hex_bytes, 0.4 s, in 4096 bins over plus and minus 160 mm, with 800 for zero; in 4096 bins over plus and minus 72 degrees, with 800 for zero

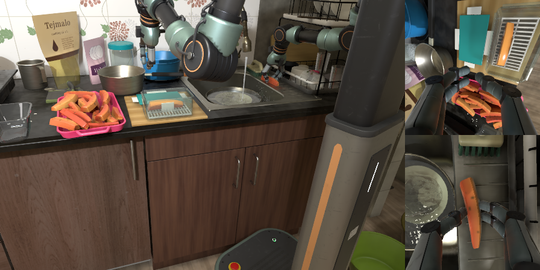R 338 396 1377, -6 94 34, 95 -5 32, 20, tips 0 -17 145, 12 19 146, -12 21 146. L -174 240 985, -15 91 39, 33 42 -84, 9, tips 0 13 145, 12 -13 147, -12 -13 147. Base. Camera 1238, 1 46 89, 100 -3 0

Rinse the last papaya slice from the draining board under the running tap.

800800800800800800F848007F680D80080480E80080580C800800800800800800EDB800800800800800800800800800800800800
